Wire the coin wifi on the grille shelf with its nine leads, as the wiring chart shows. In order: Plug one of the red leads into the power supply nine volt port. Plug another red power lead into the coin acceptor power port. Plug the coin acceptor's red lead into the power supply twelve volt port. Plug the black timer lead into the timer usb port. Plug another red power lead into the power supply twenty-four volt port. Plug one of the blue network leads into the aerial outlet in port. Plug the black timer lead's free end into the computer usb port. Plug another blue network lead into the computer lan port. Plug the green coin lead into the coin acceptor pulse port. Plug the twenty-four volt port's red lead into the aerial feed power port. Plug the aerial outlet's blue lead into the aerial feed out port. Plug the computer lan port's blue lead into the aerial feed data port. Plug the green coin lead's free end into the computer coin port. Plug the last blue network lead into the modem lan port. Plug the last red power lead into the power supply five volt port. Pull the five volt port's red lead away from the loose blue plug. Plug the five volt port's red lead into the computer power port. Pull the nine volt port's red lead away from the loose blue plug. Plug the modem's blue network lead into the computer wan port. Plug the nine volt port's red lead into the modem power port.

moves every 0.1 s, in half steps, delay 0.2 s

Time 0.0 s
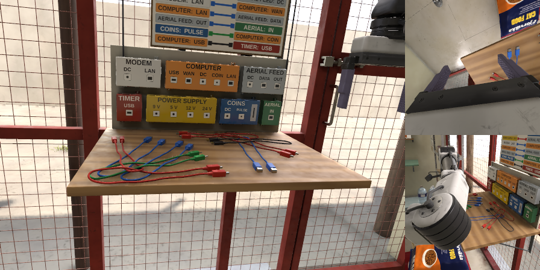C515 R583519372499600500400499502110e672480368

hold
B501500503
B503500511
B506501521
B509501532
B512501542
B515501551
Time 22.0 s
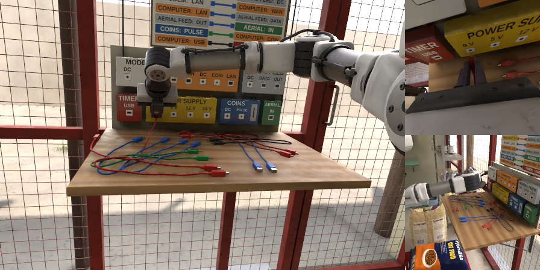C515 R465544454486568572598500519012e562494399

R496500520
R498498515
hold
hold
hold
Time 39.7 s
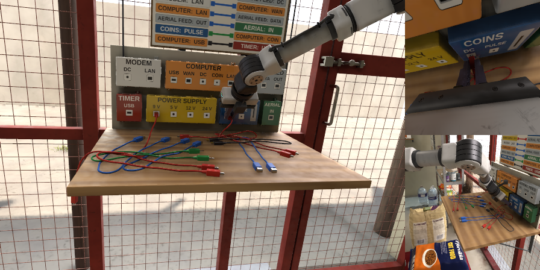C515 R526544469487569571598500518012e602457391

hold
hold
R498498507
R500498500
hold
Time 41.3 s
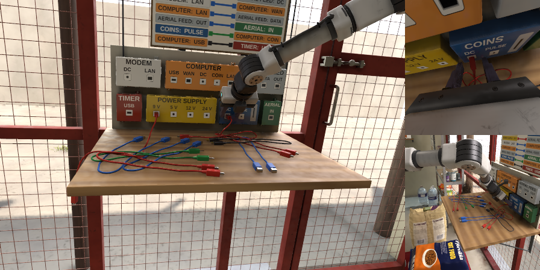C515 R526543470487568572598500518044e602457391

R502492493
R502476482
R489466473504488502500
R461466465514466504500
R434480465521442508500
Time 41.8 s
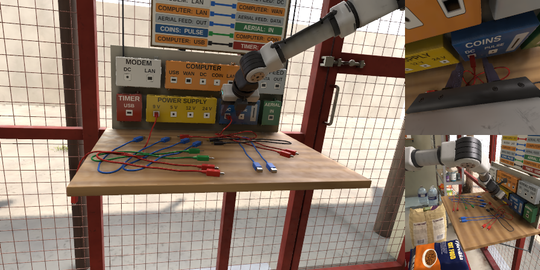C515 R526540467486567572598500520044e603455390

R415498472521424511500
R409514477514414509500
R415520474507410505500
R421522469500410500500
R424522466496410493500
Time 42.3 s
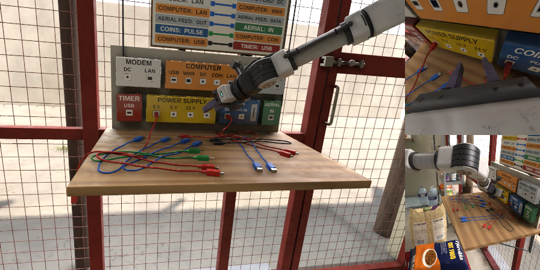C515 R506538459439555557568500573044e610460387

R427524467495414486500
R431526468495422477500
R443522473497438476500
R460514482501456480500e424508517
R478508490502476487500e460512509
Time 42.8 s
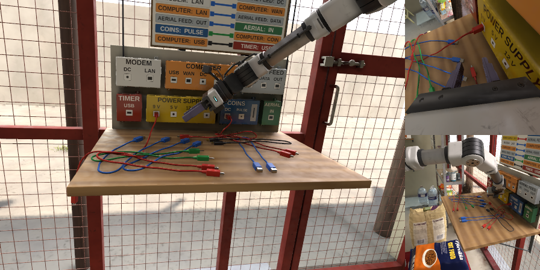C515 R487544450424565498497499600044e588457396

R492504497500490494500e484508503
hold
hold
hold
hold
R511518501500506500482
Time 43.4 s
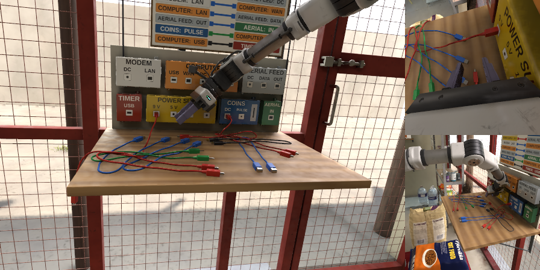C515 R483546448431571487481500598044e576458399

R524536500500510500500
R528550499500512500500
R524554500500510500500
R516546499500506500500
R507534499
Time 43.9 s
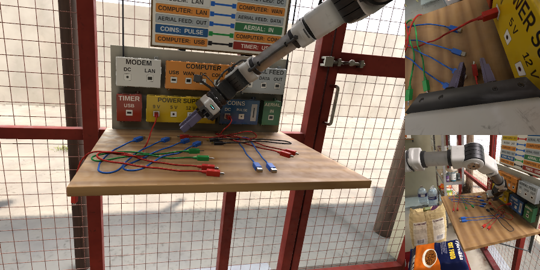C515 R487554448430571492488500599027e580462399

R501518499
hold
hold
R500506500499500499474
R500500500
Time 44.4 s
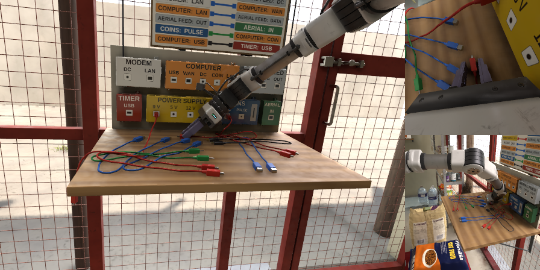C515 R489558449429570493490500600026e582467399

hold
R500498500501500499500
hold
R499498501
R500482500
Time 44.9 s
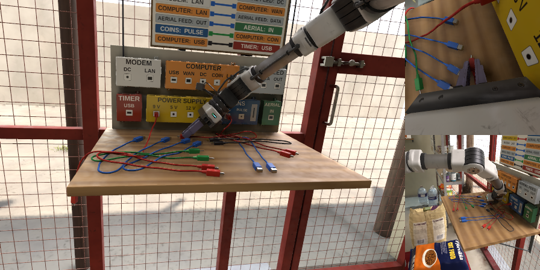C515 R489558449430571493490500600012e582466399

R500462500500504503500
R498440504501520510500e532456487
R497428508500538518500
R499438511503556524500
R503458516504570526500
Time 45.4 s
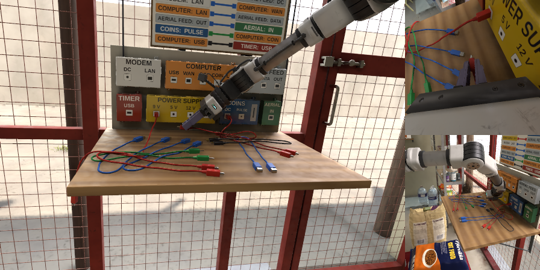C515 R488549449426567501501499600012e585460398

R505470517505580520500
R509474516505582512500
R513476515501584501500e486490505
R518480514496584496500e450474516
R521484508486580491500e421458520
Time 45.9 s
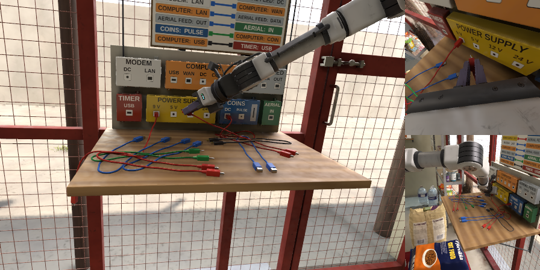C515 R490539453435554553564501577012e599459393

R519490507481574488500
R512512508481558491500
R505534514486538494500
R499542517492518497500
R496536514
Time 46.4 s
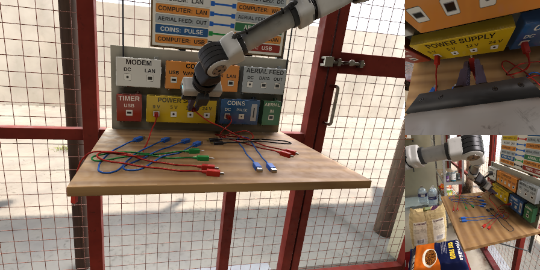C515 R494538456482566573597501523012e582452397

R498520507
R499506501500500500500
hold
hold
hold
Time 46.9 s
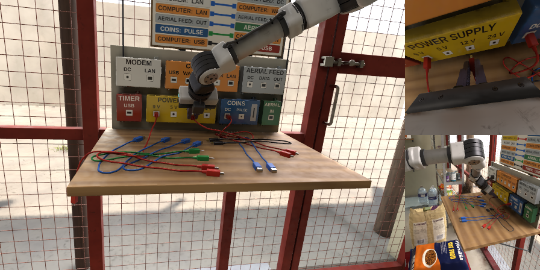C515 R494544458486568572598500519012e577457399

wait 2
R498500513
R496500522
R496500522
R496500520
R496500520
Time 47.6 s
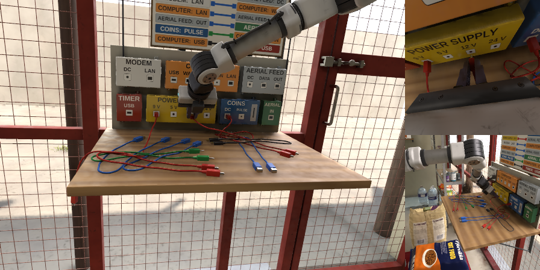C515 R493544461486568572598500519012e577458399

R498500518
R498498515
R497498511
hold
hold
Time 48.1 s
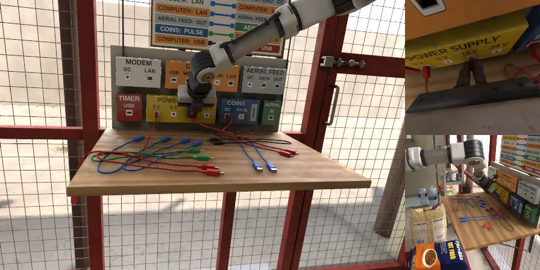C515 R493544464487569571598500518012e575459399

R496498514
R496498517
R496498520
R496498517
hold
R496500517
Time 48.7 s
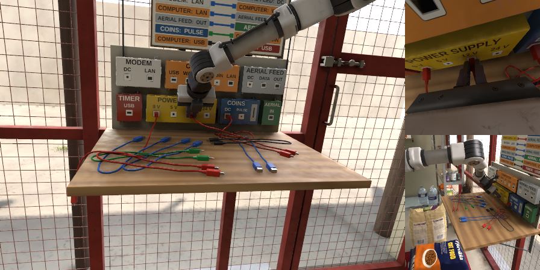C515 R492544465487569571598500518012e575459399

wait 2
R498498507
R500498500
hold
R500498500
hold
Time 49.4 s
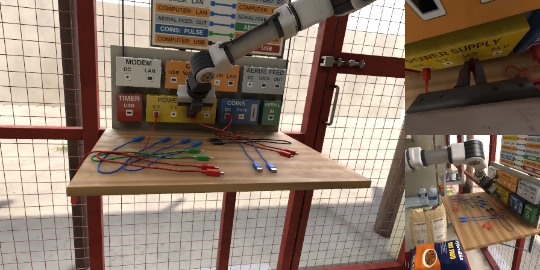C515 R493544465486569571598500518012e575459399

hold
R500498500501500499532
hold
hold
hold
hold
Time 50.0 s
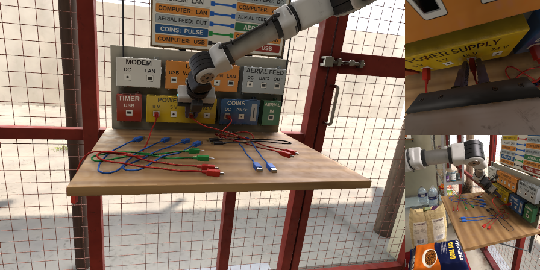C515 R492544465487568572598500519026e575459399

hold
R502492493
R504478483
R504464478506490503500
R503456473514472506500
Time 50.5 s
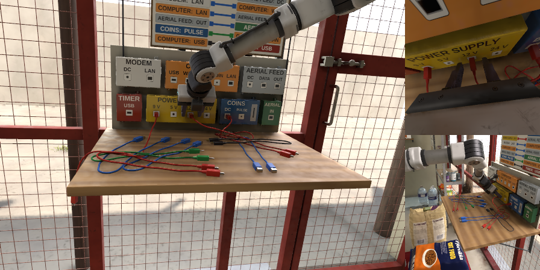C515 R493543464487568572598500519044e575458399

R516464472519452507500
R537482475522434510500
R564500475517428509500
R587510468508430506500
R598516463500432500500
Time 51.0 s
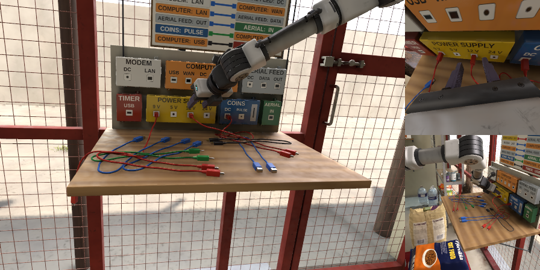C515 R499535457454556569583500555044e594454394

R603522458495430494500
R588530463492430485500
R558540472491434478500
R532538482491444475500
R516530491494460478500
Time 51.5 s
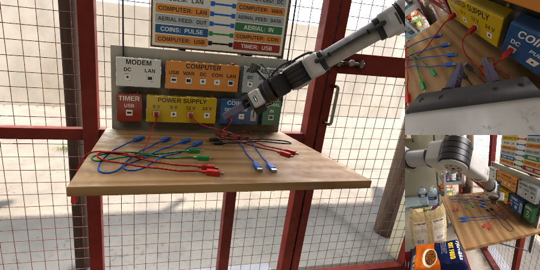C515 R523541447426561528535499594044e620454379

R509516495496476487500
R503506497
hold
hold
hold
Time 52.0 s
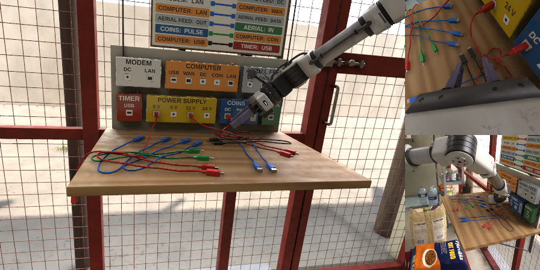C515 R526546445429571506509500600044e613451383

hold
R484508501500496500484
R467518503500490500500
R449530503500486500500
R440538503500484500500
R449542500501486499500
R467540500501490499500
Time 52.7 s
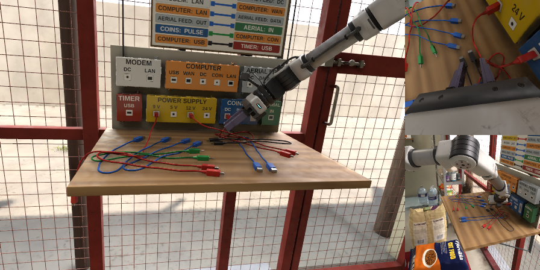C515 R520549445429570502503500600028e608456387

R486532502e480524513
R496524501
R500514500500500500500
hold
hold
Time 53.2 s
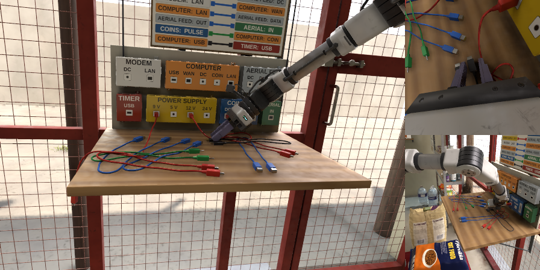C515 R512558446429571497495499600028e601463392

R500504497499500499472
R502500496
R502500496
R500500497
hold
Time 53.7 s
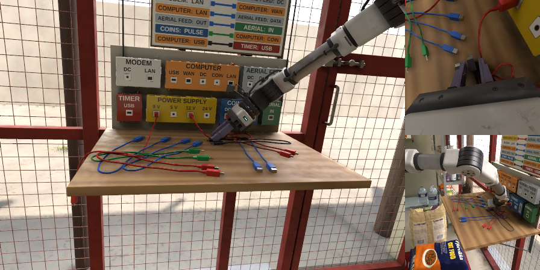C515 R512558446429571497495499600028e601463392

R499498499
R500482500499502501500
R499460501500506503500
R493434504501520510500
R481418506500536518500
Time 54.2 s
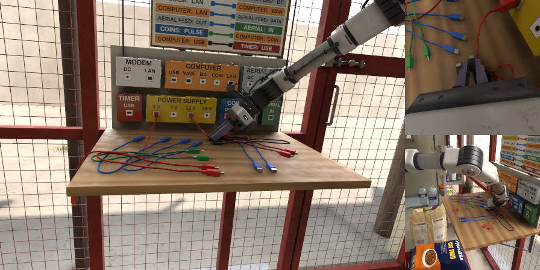C515 R512557445429571497495500600015e602462392

R451426509503552524500
R422446509506562524500
R399466505505558517500
R388478501504548510500e432500535
R385486498504540504500
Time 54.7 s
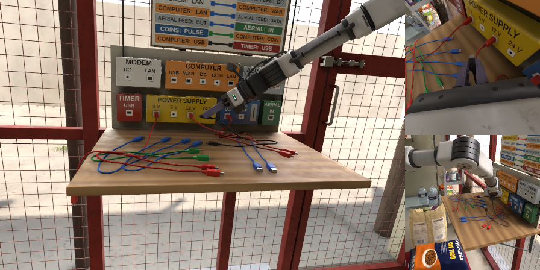C515 R502539447423559526532500595015e608455387

R387490497503538503500
R384490497501536501500
R384492497499538499500
R386494496497542497500
R391494499496546496500
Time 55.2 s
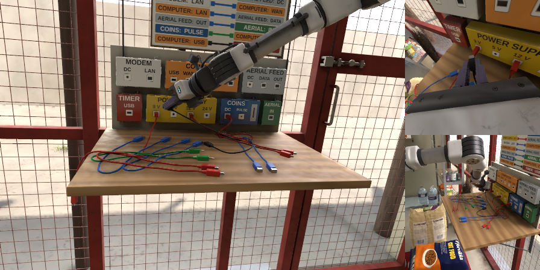C515 R472535447436554555566500575015e583455397

R409496498489558491500
R434504498482566489500
R460524501481556491500
R482544510483538493500
R494548514492520497500
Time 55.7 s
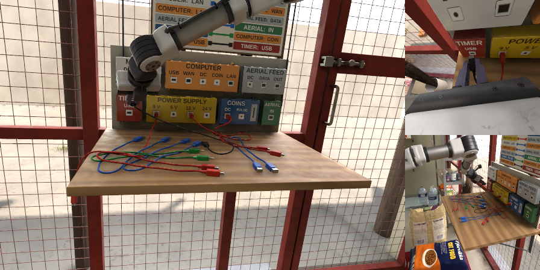C515 R446534447472562573593500536015e543456397

R497540511497506500500
R498522507
hold
hold
hold
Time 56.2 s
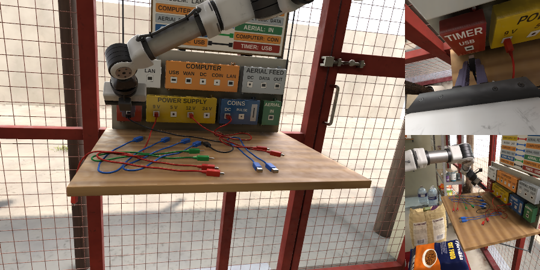C515 R444544449487568572598500518015e532465395

hold
hold
hold
R495498510
R493498519
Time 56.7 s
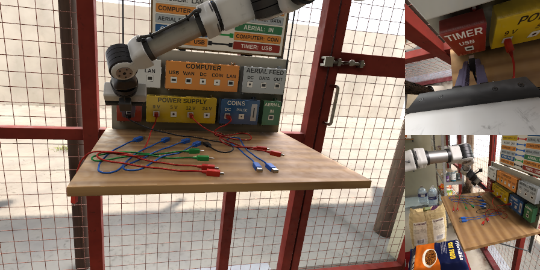C515 R444544449487568572598500518015e532465395

R493500522
R496500520
R496500520
R496500520
R496500522
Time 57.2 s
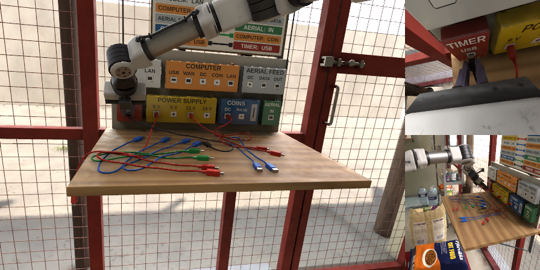C515 R442544453487568572598500518015e531466395

hold
hold
R498500507
R502500496
R502496487
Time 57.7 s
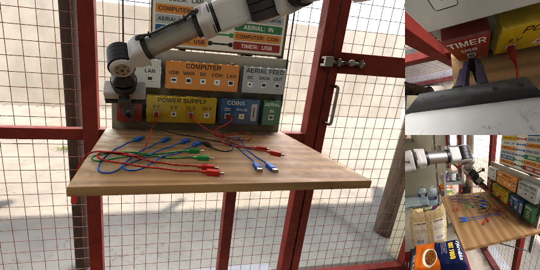C515 R442543453487570571598500518015e531467394

R504494483e500486500
R502496487
hold
hold
hold
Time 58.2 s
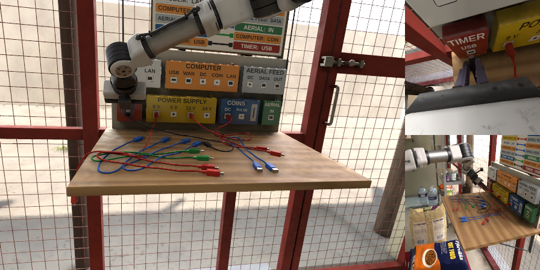C515 R443543451486568572598500519015e531465395

hold
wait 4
R498500504
R500500508
R498500513
R498500515
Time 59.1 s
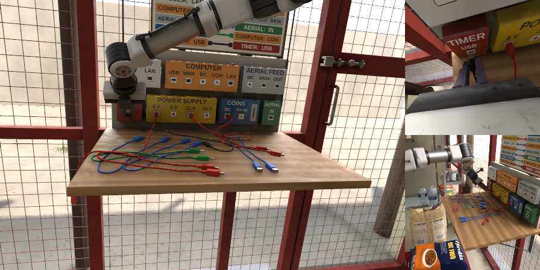C515 R443543451486568572598500518015e531465395

R496500517
R496500520
R496500517
hold
hold
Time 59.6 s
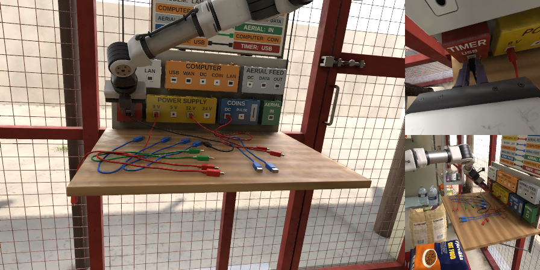C515 R442543454487569571598500518015e531466394

R496500514
R496500520
R495500521
R496500520
hold
hold
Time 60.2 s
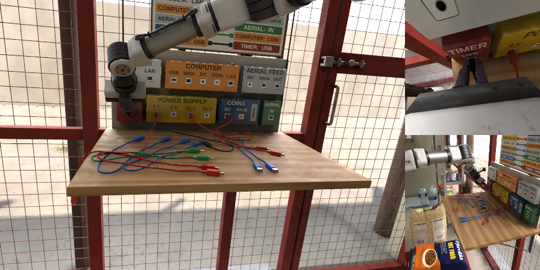C515 R442543456487569571598500518015e530467394

R498500507
R500498500
R500498500
R500498500
hold
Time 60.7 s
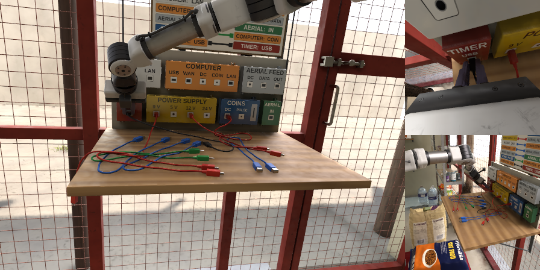C515 R442543456487569572598500518015e531466395

hold
R500498500500500500529
hold
hold
hold
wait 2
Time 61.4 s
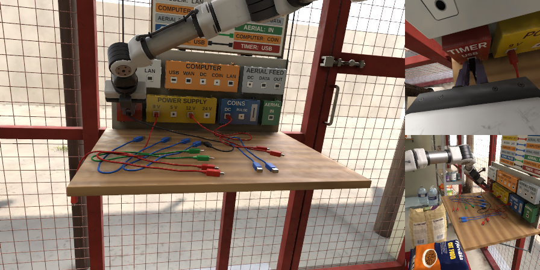C515 R442543456487569572598500518015e531466395

hold
hold
R502492493
R504478483
R518466473500506500500
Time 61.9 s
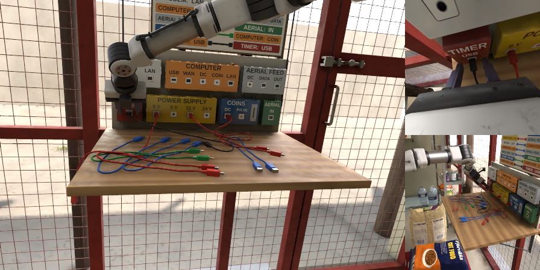C515 R442542455486568572598500518044e531466394

R546462464500520500500e521456502
R578476464500536500500
R606496469500550500500
R625512474500562500500
R629518473499568499500e525502507
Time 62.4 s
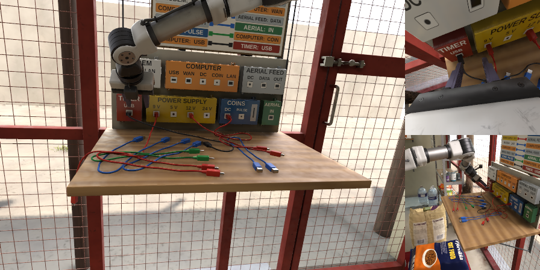C515 R455535447500568573600500500044e536458395

R629518470499576499500e518506505
R630516468499582499500
R629518464497584500500
R628516465499584501500e542524511
R626516464500580500500e546514509
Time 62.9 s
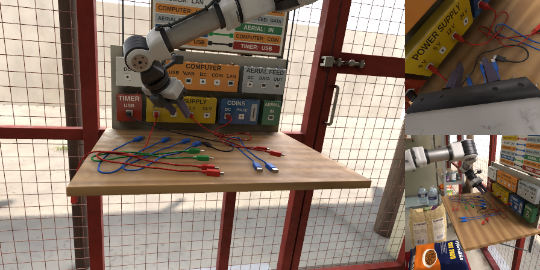C515 R489540439545569557578501438044e543460398

R622516462499574499500e549498507
R615516463497566500500e559498506
R605514467499558501500e563500505
R586514473500546500500e550490501
R562510482500532500500e531484499
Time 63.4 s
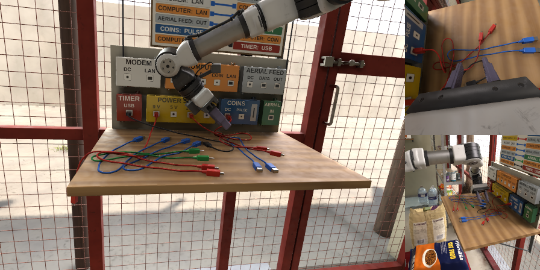C515 R521544430569571516522500403044e557462400

R536506489500520500500e518494500
R514502495e508502500
hold
hold
hold
